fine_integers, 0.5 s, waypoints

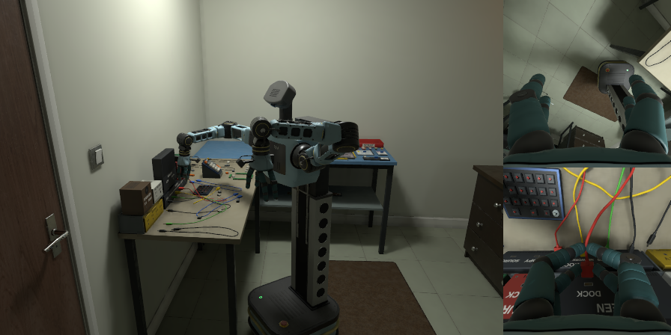R 434 -465 925, 8 -5 -100, 58 82 1, 0, tips 19 -9 128, 19 6 127, -19 15 130, -19 -14 130. L 410 368 1136, 0 0 -100, -1 -100 0, 112, tips 19 66 131, 19 -66 131, -19 -66 131, -19 66 131. Base. Camera 977 1369 1600, -44 -84 -31, -88 47 -1
43360,-46505,92458,9211,29040,-346,0,1868,-901,12773,1857,632,12725,-1857,1451,13003,-1857,-1436,12999,40957,36818,113599,-31399,139,-27,11170,1858,6608,13105,1857,-6614,13101,-1857,-6614,13101,-1857,6610,13103,0,0,0

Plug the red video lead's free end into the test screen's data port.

43872,-46553,92520,9417,29106,-388,0,1867,1614,11120,1857,-2891,9739,-1857,-3013,9409,-1857,3058,9413,40977,36814,113588,-31400,140,-24,11170,1858,6608,13105,1857,-6614,13101,-1857,-6614,13101,-1857,6610,13103,5,-3,1
